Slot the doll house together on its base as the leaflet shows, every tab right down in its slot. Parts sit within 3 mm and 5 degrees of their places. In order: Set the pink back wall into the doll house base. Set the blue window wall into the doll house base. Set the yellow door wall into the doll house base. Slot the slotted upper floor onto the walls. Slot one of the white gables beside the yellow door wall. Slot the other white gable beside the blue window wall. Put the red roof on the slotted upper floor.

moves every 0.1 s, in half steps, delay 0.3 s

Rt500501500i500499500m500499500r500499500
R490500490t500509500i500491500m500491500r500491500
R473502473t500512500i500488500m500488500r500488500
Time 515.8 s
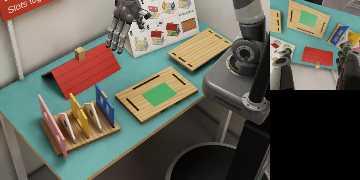C546 R500781595500600500439500420152t500408676i530590678m500590678r470590678e586668573

R452508455500502500500t500511499i500489499m500489499r500489499
R436516440500506500500t500508499i500490499m500490499r500490499
R430522434500508500500t500507500i500489500m500489500r500489500
R429526433499508501500t500507500i500488500m500488500r500488500
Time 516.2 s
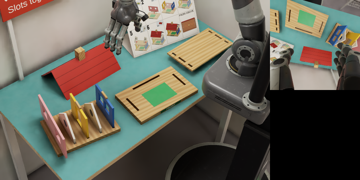C546 R496781591500600500439500421140t500417677i530580679m500580679r470580679e584669573

R429528433499508504500t500507500i500488500m500488500r500488500
R429528433499510504500t500507500i500488500m500488500r500488500
R430528431496512504500t500508499i500488500m500488500r500488500
R429530433496512504500t500508499i500488500m500488500r500488500
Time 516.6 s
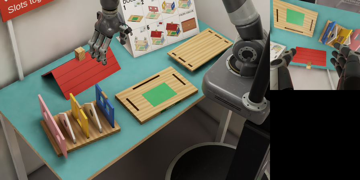C546 R481786576500600499434500424118t500425676i530567678m500567678r470567678e572674573

R430530434497512506500t500509499i500488500m500488500r500488500
R430530434496512507500t500510500i500488500m500488500r500488500
R430532434496512507500t500511500i500488500m500488500r500488500
R429534435496514507500t500511500i500488500m500488500r500488500
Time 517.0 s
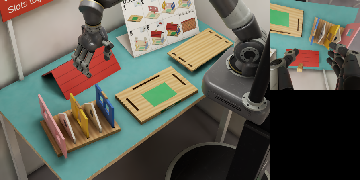C546 R465793561498600498428497431096t500434676i530553678m500553678r470553678e558682570

R429534435496514507500t500511500i500488500m500488500r500488500
R430532434497512506500t500512500i500488500m500488500r500488500
R430532434497512506500t500512500i500488500m500488500r500488500
R427534434497512506500t500512500i500488500m500488500r500488500
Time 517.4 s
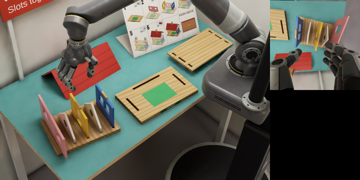C546 R450800546495600495421493439071t500445676i530539678m500539678r470539678e546693565

R432538438499512504500t500512500i500495500m500495500r500495500
R437544444500510503500t500512500i500495500m500495500r500495500
R452546461500506503500t500512500i500497500m500497500r500497500
R469544478t500512500
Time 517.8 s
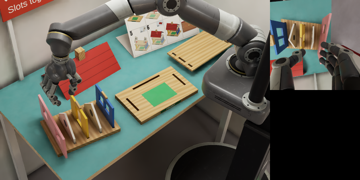C546 R434808531492600494416490446044t500458676i530525678m500525678r470525678e534708556

R483530492t500501500i500499500m500499500r500499500
Rt500507498i500495499m500495499r500495499
Rt500504500i500499500m500499500r500499500
Rt500508498i500497499m500497499r500497499
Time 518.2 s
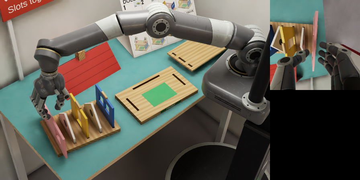C546 R426817523492600495414490450028t500471676i530522678m500522678r470522678e526726548

Rt500499500i500502500m500502500r500502500
R499514501t500502500i500500499m500500499r500500499
R497534503499502501500t500500501i500502500m500502500r500502500
R496550504i500501501m500501501r500501501
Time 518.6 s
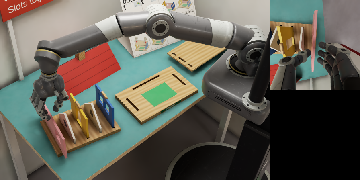C546 R425818523491599495414490450021t500476675i530519678m500519678r470519678e525727548

R497554503t500499501
R500544500t500504501i500496501m500496501r500496501
R501530501501500501500t500504500i500495500m500495500r500495500
R501514501t500505500i500494500m500494500r500494500
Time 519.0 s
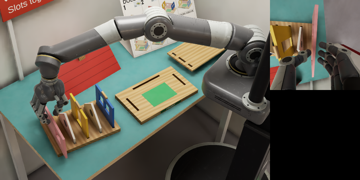C546 R424826523491599494414489451022t500476675i530521678m500521678r470521678e524731548

R500506500t500506500i500494500m500494500r500494500
Rt500505500i500494500m500494500r500494500
Rt500505500i500494500m500494500r500494500
Rt500505500i500494500m500494500r500494500
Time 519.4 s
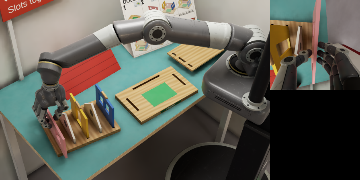C546 R425832524490599495414489450014t500479676i530516678m500516678r470516678e523734548

Rt500502499i500499499m500499499r500499499
R501494501t500512495i500495497m500495497r500495497
R501486501t500521490i500490495m500490495r500490495
R500472500t500527486i500486494m500486494r500486494
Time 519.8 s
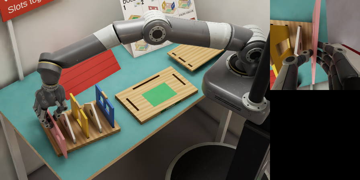C546 R424832523490599495414489450006t500482677i530511679m500511679r470511679e523734548

R500464500t500525487
R500460500t500525487i500486494m500486494r500486494
R500464500
R501474501
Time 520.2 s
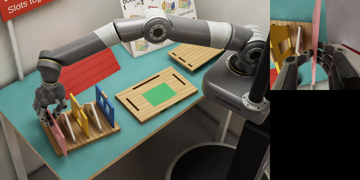C546 R424828524490599495414489451003t500484675i530511678m500511678r470511678e524732548

hold
hold
hold
R501494499
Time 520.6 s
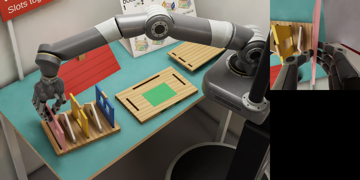C546 R424822524490599495414489450003t500485675i530511678m500511678r470511678e525729548

R506472503
R511446511500502500500
R520418520500504500500
R527402527500506500500
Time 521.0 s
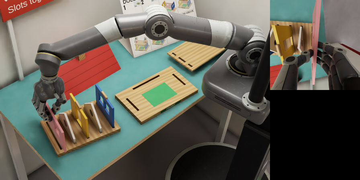C546 R425821524490599495414489450003t500485675i530511678m500511678r470511678e525729548

R534398531500512500500
R541402538499516499500
R550408543500522497500
R558420552501526499500
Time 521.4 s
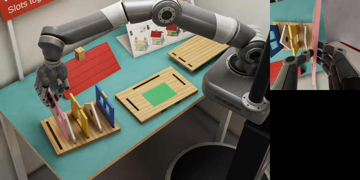C546 R429803528489599495412488454003t500485675i530511678m500511678r470511678e530715551

R568436556500530500500
R577450564499534499500
R581468569500536497500
R584486572500536497500
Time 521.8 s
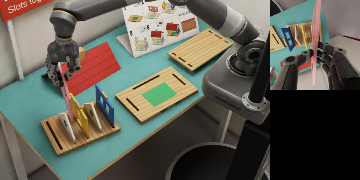C546 R440785538488599497405488470003t500485675i530511678m500511678r470511678e542697555

R585502570500534497500
R585510570500534497500
R584518569501534499500
R583526567501534499500
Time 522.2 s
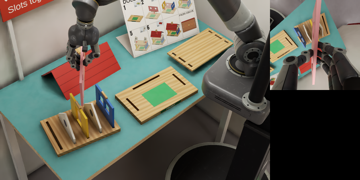C546 R458779554487599499401487496003t500485675i530511678m500511678r470511678e559681560

R581530566499534499500
R580532567499534499500
R581536566501534499500
R581540563501532499500
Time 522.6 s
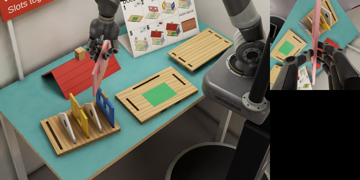C546 R476784569488599503403488522003t500485675i530511678m500511678r470511678e572673562

R578544560500532500500
R575550560500534500500
R573554560501534499500
R571558556501532499500
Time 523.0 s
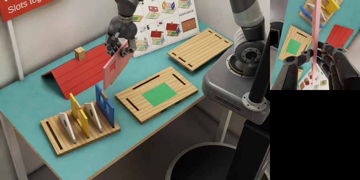C546 R494793584489599505412488546003t500485675i530511678m500511678r470511678e581669564

R568564553500530500500
R567570549500528500500
R560574542501524499500
R551572534501518499500
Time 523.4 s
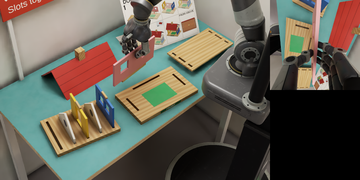C546 R510806597491599508427488567003t500485675i530511678m500511678r470511678e583668567

R533554518500510500500
R518536507500504500500
R507520501
R503512500
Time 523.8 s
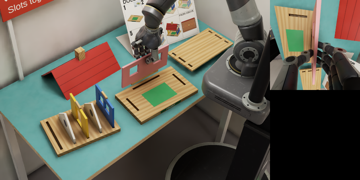C546 R522822605493599509438488578003t500485675i530511678m500511678r470511678e577671571

R500504500
hold
hold
R500502500
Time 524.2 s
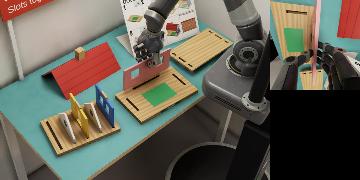C546 R523826606493599509439488578003t500485675i530511678m500511678r470511678e573673574

R501504499501502501500
R501506499
R499508499
R500510500
R500510500
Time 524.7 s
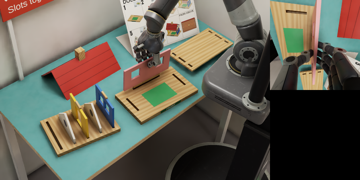C546 R523827606492599510440488579003t500485675i530511678m500511678r470511678e573674573

R500512500
R500514500
R500514500
R500512500
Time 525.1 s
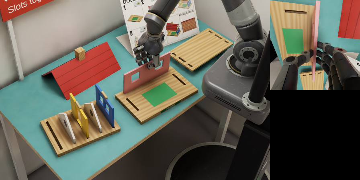C546 R523829606492599510440487579003t500485675i530511678m500511678r470511678e571675574

hold
hold
hold
Rt500519492i500489496m500489496r500489496
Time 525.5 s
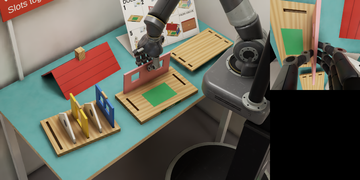C546 R523832606492599510440487579003t500485675i530511678m500511678r470511678e568676575

R501498501t500506498i500496499m500496499r500496499
Rt500499500i500501500m500501500r500501500
Rt500498500i500502500m500502500r500502500
Rt500497499i500503499m500503499r500503499
Ri500503499m500503499r500503499
Rt500498500
R500494500t500496500i500506500m500506500r500506500
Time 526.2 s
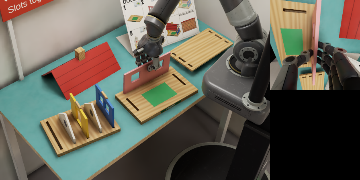C546 R523832606492599510440487579007t500483676i530513679m500513679r470513679e569676575

R500474500t500496500i500507500m500507500r500507500
R499452499t500496500
R499438496500502500500
R496438493500508500500
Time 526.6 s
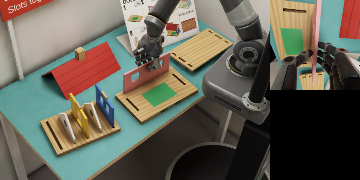C546 R523832606492599510440487579012t500480675i530516678m500516678r470516678e569676575

R484452485499518499500t500499501
R474468475500526497500
R469480469501532499500
R467486465500536500500
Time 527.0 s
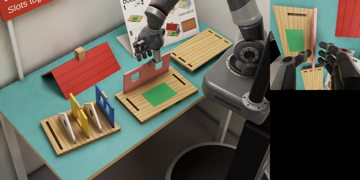C546 R523819605492599510442487580022t500477675i530522678m500522678r470522678e579670570

R469488463499536499500
R466490463500536500500
R466490461500536500500
R466490461500536500500
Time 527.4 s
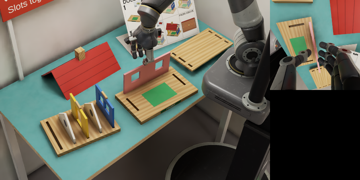C546 R517814598495599512462487592023t500476676i530522678m500522678r470522678e578670564

R464490462500536500500
R464492462500536500500
R464494459499536501500
R464494459499536501500
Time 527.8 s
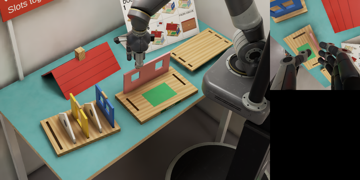C546 R509812590499599512489488599023t500476676i530522678m500522678r470522678e575671559

R463494461500536500500
R463496461500536500500
R463498461499536501500
R464500462499536501500
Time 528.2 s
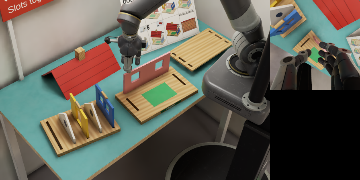C546 R502810581502599512518488598023t500476676i530522678m500522678r470522678e570674553

R464500462500536500500
R463500461500536500500e473522468
R463502461499536501500e474524469
R466504461499536501500
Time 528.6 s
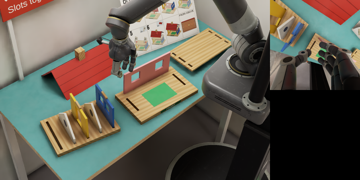C546 R494809572505599511544488589023t500476676i530522678m500522678r470522678e565678548

R466506463499536501500
R466508463500534500500
R469516466500532500500
R473524470499528501500
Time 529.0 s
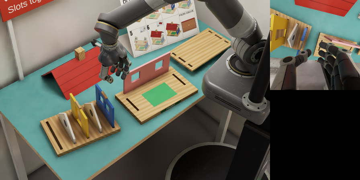C546 R486810563508599509567489573023t500476676i530522678m500522678r470522678e559683541

R479534476499520501500
R484536485500510500500
R491524492500504500500
hold
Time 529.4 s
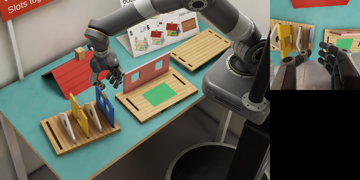C546 R479813556509599506583489554023t500476676i530522678m500522678r470522678e553689536

hold
hold
R501522499499500501500
R501542499
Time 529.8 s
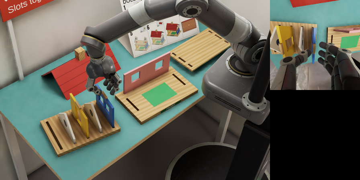C546 R477818553510599506586488550023t500476676i530522678m500522678r470522678e549693534

R501550501
R499544501t500505500i500497501m500497501r500497501
R500534500t500506500i500496501m500496501r500496501
R500522500i500496500m500496500r500496500
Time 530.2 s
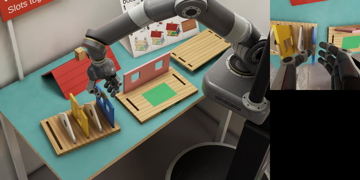C546 R477823553510599505586489550023t500476676i530522678m500522678r470522678e548695534

R501512501t500506500i500494500m500494500r500494500
Rt500506500i500494500m500494500r500494500
Rt500506500
Rt500506500i500494500m500494500r500494500
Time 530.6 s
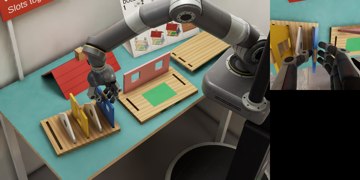C546 R477831553509599505586489550015t500481676i530519678m500519678r470519678e545699534

Rt500502499i500498499m500498499r500498499
R500498500t500511495i500494497m500494497r500494497
R500492500t500520489i500489495m500489495r500489495
R500480500t500527485i500486494m500486494r500486494
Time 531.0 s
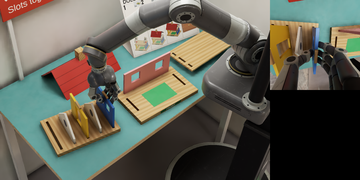C546 R477831553509599505586489550006t500485677i530514679m500514679r470514679e544699534

R500470500
R500464500t500525487i500486494m500486494r500486494
R500464500
R501468501
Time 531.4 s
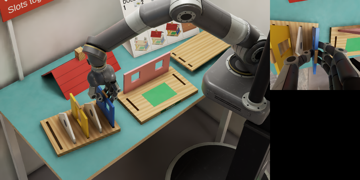C546 R477829553509599505586490550003t500486676i530513678m500513678r470513678e545698534

R501482501
R500494500
hold
hold
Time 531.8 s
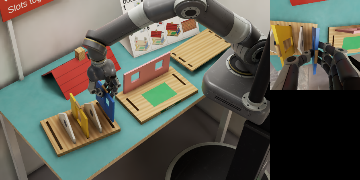C546 R477822553509599505586490550003t500487675i530513678m500513678r470513678e548694534

R514480508
R528456517
R541436524
R550424529
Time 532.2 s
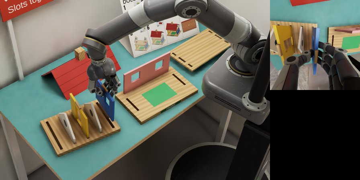C546 R477821553509599505586489550003t500487675i530513678m500513678r470513678e549694534

R557420536
R561422538500498500500
R567430541
R572438543
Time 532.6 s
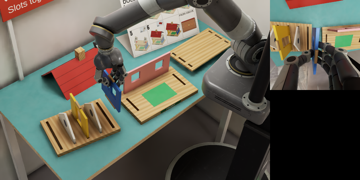C546 R485809558508600505586490550003t500487675i530513678m500513678r470513678e559684537

R577450550501500496500
R581460555
R585472556
R587480557
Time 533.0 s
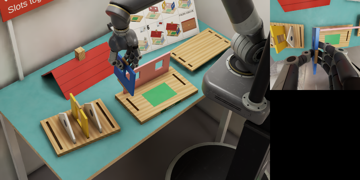C546 R499793567507600505586491551003t500487675i530513678m500513678r470513678e576672545

R587486557501500496500
R588492559
R588496559
R590498557503502497500
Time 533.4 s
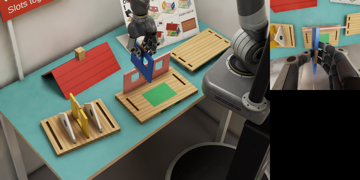C546 R517787580508600505586490551003t500487675i530513678m500513678r470513678e592665554

R590500557
R587504557
R587510557
R585516559501498496500
